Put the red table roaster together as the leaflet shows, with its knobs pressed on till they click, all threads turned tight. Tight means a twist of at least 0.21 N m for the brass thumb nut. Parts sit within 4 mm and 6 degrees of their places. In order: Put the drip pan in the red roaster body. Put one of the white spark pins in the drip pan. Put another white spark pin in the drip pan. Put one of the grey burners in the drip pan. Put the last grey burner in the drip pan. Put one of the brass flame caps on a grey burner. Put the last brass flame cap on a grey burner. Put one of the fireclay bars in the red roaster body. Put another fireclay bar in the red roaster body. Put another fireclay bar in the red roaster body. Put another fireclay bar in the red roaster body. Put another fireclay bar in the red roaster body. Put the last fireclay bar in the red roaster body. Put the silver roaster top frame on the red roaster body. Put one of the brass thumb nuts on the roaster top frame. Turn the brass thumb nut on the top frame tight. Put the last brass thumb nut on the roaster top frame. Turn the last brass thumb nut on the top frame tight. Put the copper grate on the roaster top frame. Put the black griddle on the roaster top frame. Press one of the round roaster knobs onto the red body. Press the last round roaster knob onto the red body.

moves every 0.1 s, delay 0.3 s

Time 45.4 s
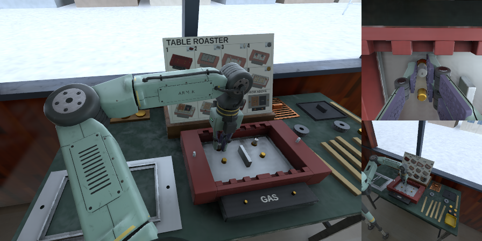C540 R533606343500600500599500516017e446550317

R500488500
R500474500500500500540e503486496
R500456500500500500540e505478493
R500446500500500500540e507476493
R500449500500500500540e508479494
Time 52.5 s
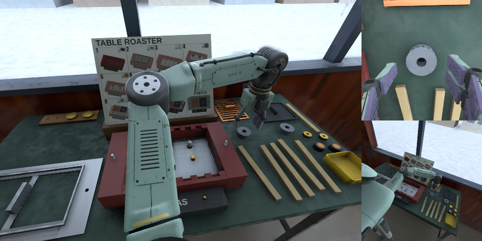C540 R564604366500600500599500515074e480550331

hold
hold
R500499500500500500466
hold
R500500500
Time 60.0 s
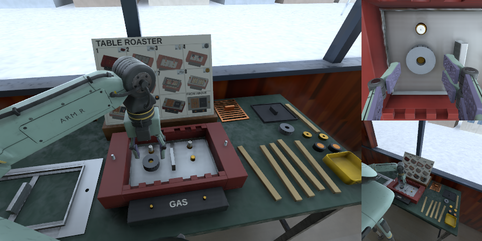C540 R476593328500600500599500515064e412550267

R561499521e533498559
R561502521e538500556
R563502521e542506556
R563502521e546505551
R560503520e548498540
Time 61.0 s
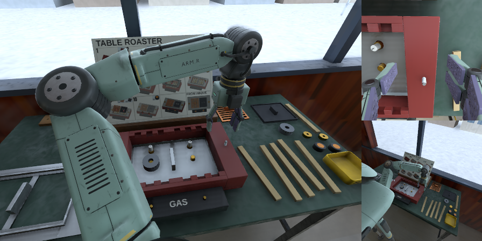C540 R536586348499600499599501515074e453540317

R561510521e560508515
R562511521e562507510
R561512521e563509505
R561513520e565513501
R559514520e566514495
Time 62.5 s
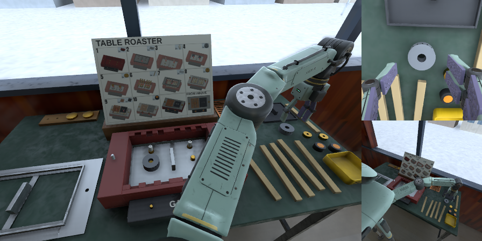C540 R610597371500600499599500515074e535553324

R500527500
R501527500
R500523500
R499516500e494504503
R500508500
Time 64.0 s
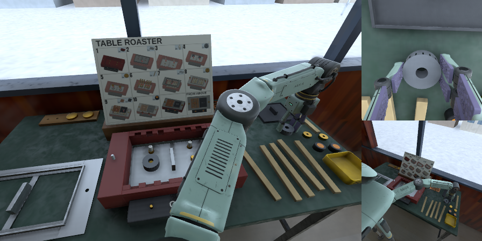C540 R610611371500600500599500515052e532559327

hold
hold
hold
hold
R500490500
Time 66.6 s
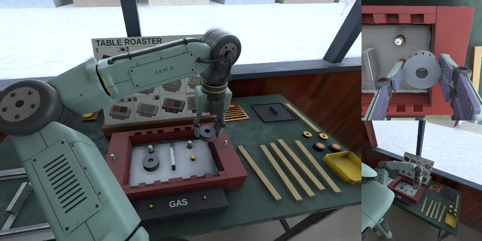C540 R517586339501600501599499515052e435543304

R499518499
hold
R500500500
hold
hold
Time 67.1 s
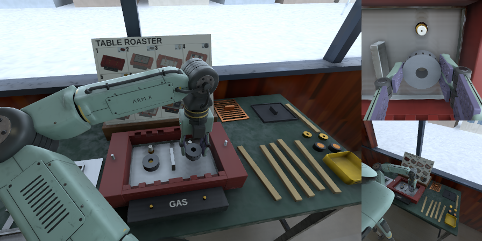C540 R509599333500600500599500514052e426550298

R500501500
R500503500
R500505500500499500500
R500505500
R500504500
R500504500
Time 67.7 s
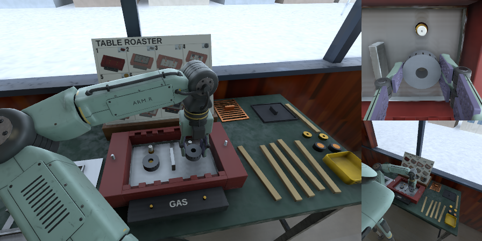C540 R509600333500600500599500514052e426551299

R500504500
R500504500
R500504500
R500505500
R500505500
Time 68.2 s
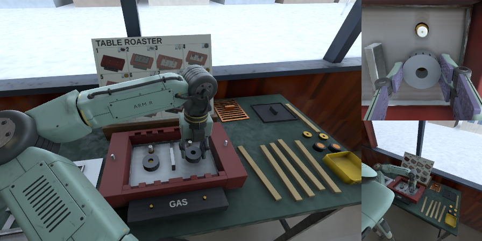C540 R509603333500600500599500515052e426552299

R500505500
R500504500
R500503500e500498499
R500502500
hold
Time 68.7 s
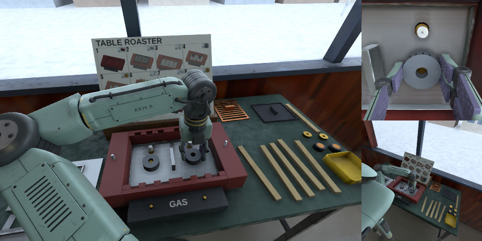C540 R509606333500600500599500515052e426554299

hold
R500500500
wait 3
R500500500500500500512
hold
hold
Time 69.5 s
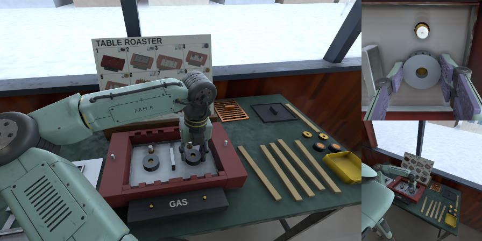C540 R509606333500600500599500515052e426553299

hold
hold
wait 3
R500489500
R500475500
R500455500e506479497
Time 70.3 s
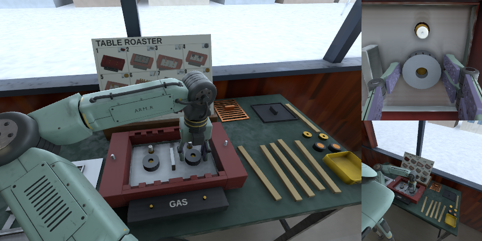C540 R509606333500600500599500515064e426553299

R500444500e508472495
R500446500e509475496
R501460500e508482498
R500479500
R500493500
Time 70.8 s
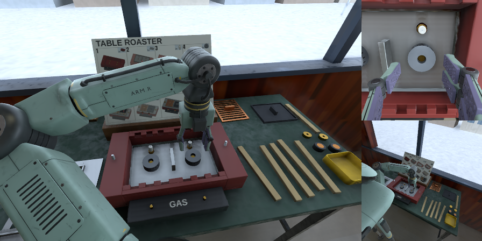C540 R509590333500600500599500515064e428546297

hold
hold
hold
hold
B505506499
B512515498
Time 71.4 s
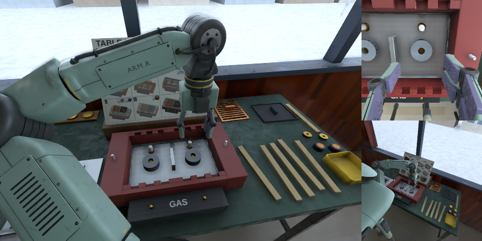C540 R509578333500600500599500515064e430541297

B520524497
B525530496
B526531496
B522527496
B516519497
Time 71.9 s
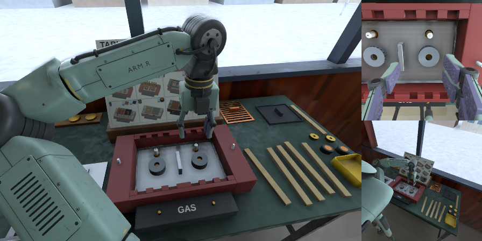C540 R509579333500600500599500515064e431541296

B507508499
hold
hold
hold
hold
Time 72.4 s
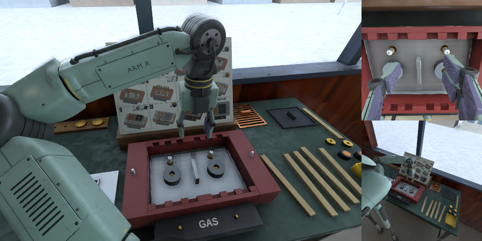C540 R509579333501600500599500515064e430541297

hold
R486501500500497500497
R471501500500494500500
R464501500500492500500e480508475
R465501500500492500500e482506475
R465502500500492501500e483507475
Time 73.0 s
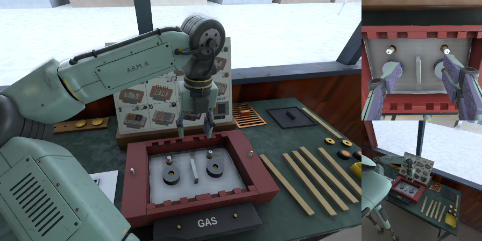C540 R507579333500600500599500517064e428542296

R463502500500492501500e484508475
R455503500500490500500e484502464
R447502501500488500500e485496455
R439502501500487500500e486501455
R439503501500487500500e489505462
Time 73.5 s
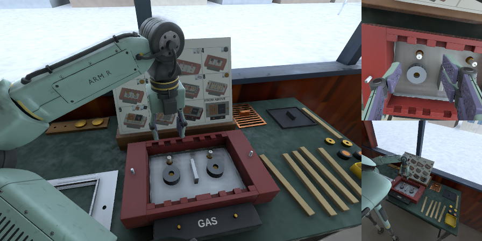C540 R488580333500600500595500531061e418546282

R438504503500486501500e494495462
R437505506500485501500e497494468
R438506512500485501500e498500482
R441508518500485501500e498505496
R443509524500485501500e499505507
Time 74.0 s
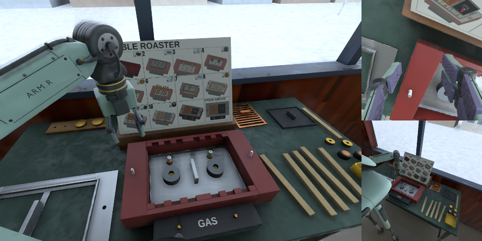C540 R457581334501600500585499552061e412547260

R446510529500485501500e500505517
R450512536500486501500e502506526
R454513541501486501500e504506534
R457514545501486501500e507506541
R459514547501486502500e511506546
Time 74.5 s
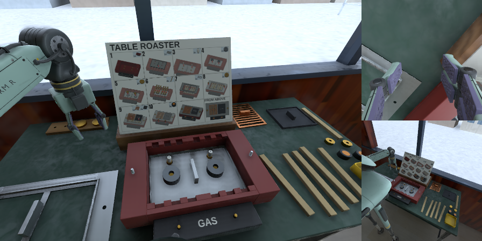C540 R425585344501600499567500574061e411548259

R461515548501487502500e515509551
R462515547501487501500e521509555
R470512539501489501500
R480507528501493502500
R490503517501496502500
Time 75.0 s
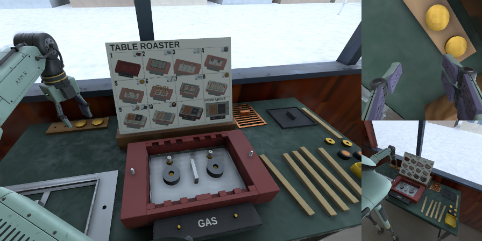C540 R402592367501600499546500589061e416552281

R498502507
hold
hold
hold
hold
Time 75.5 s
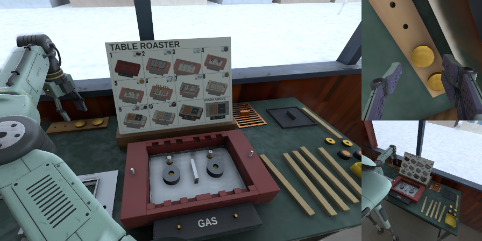C540 R392596379501600500535500594061e424555298

R501500501
R502500501
hold
hold
hold
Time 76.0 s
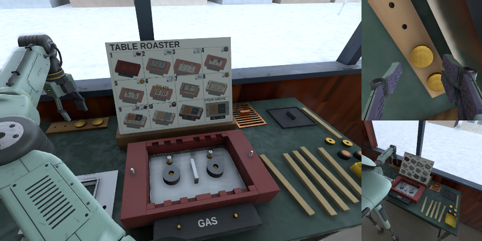C540 R392596380500600500535500594061e424555298

R499514500
R499528500
R499532500
R499526500
R500514500
hold
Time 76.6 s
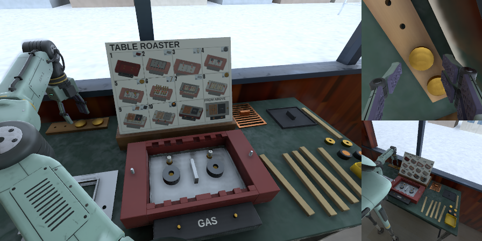C540 R392602380500600500535500594061e422558297

R500500500
R500500500500500500471
hold
hold
hold
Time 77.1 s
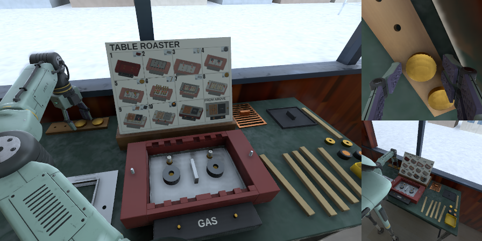C540 R392609380500600500535500594061e421562295

hold
hold
hold
hold
hold
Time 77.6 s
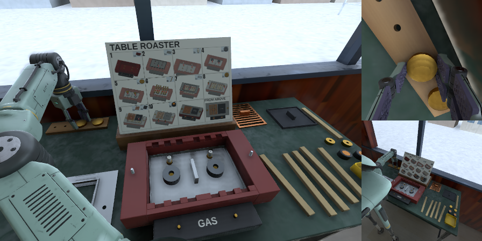C540 R392609380500600500535500594044e421562295

hold
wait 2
R499500500
hold
R499500499
hold
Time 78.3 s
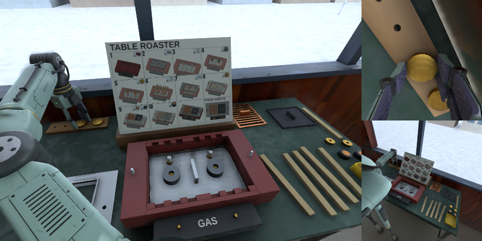C540 R392609380500600500535500594044e421562295

hold
R500489500e503491502
R501478499
R506471493500502500500
R514472485500504500500
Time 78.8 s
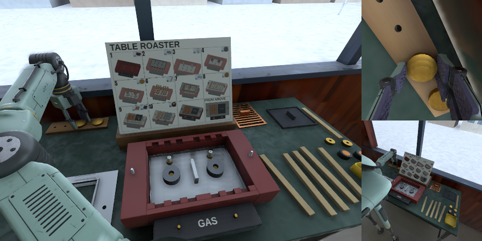C540 R392609379501600500535500594044e421562295

R526475471500508500500
R537479458500511500500e479484447
R541483451499512499500e482487445
R543486451499512498500e487490450
R545488454499513498500e491493456
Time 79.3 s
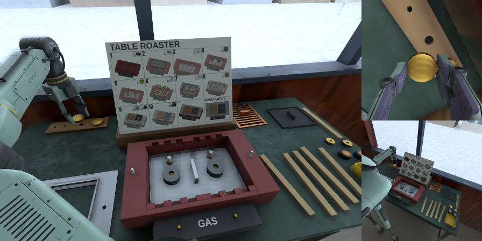C540 R400595371499600501543500590044e418555287

R547489456499513499500e494495463
R551489459499513499500e497495471
R556490463499514499500e499495477
R559492469499514499500e501494487
R560494475498513499500e501495497
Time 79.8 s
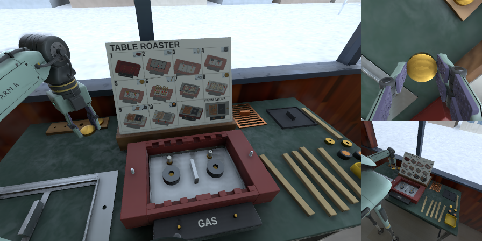C540 R423588346499600501562500578044e411549260

R562495480499513498500e503494507
R564496485499513498500e505491515
R565497489499513499500e507489524
R568498491499513499500e510487532
R568498492500513499500e513486536
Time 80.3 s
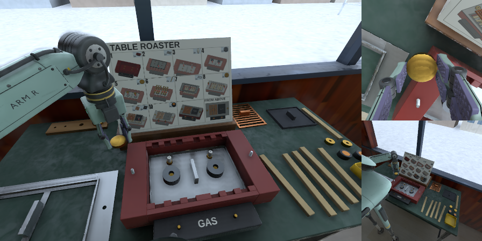C540 R455585331499600501580500560044e411546254

R566498493500513499500
R567498492500513499500e518499552
R566498493500513499500e523502557
R567501493500513498500e529505561
R565504493500512499500
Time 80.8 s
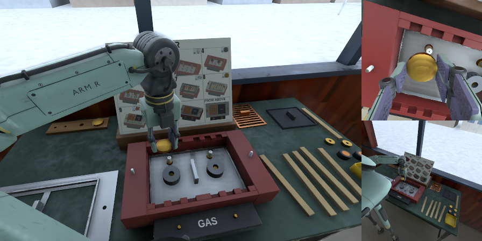C540 R490584326499600500592501540044e418539271

R556514494500511499500e534507551
R543522495500509499500e527518544
R526528497e515521529
R510527499e504514512
R502517500e498508503
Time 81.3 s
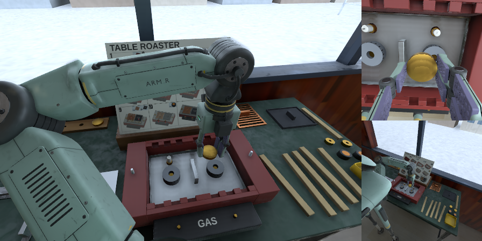C540 R522588322499600500598501519044e434539300

Re498503500
hold
hold
R500500500
R500502500
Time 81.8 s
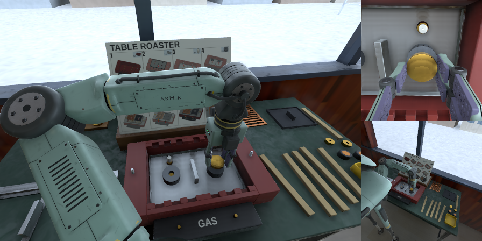C540 R526597321500600500599500517044e437545308

R501504500
R501505500
R500505500
R499505500
R500505500
R500505500
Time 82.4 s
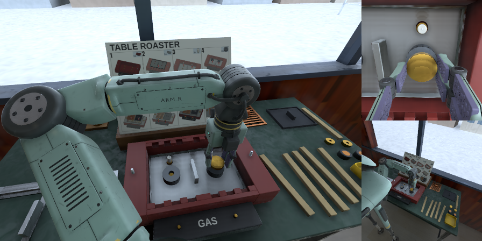C540 R526598321500600500599500517044e438546309

R500505500500501500500
R500505500
R500504500
R500502500
hold
